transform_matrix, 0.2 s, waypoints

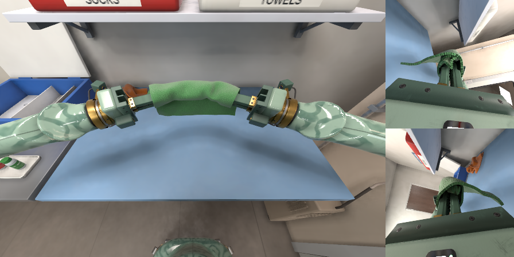R 486 -84 1023, 43 90 0, 44 -21 -87, 5. L 482 86 1023, 42 -91 0, -43 -20 88, 5. Base. Head 0 50. Camera 206 0 1229, 64 0 -77, 0 -100 0
right matrix: 0.789 0.443 0.426 0.486 -0.371 -0.208 0.905 -0.084 0.489 -0.872 0.001 1.023; gripper: 0.005
left matrix: 0.799 -0.429 0.421 0.482 0.370 -0.200 -0.907 0.086 0.473 0.881 -0.001 1.023; gripper: 0.005
base: 0.000 0.000 0.000
head: -0.001 0.873

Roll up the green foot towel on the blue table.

right matrix: 0.639 0.636 0.433 0.486 -0.314 -0.298 0.901 -0.086 0.702 -0.712 0.010 1.023; gripper: 0.000
left matrix: 0.643 -0.637 0.425 0.482 0.305 -0.296 -0.905 0.086 0.702 0.712 0.004 1.023; gripper: 0.000
head: -0.001 0.863
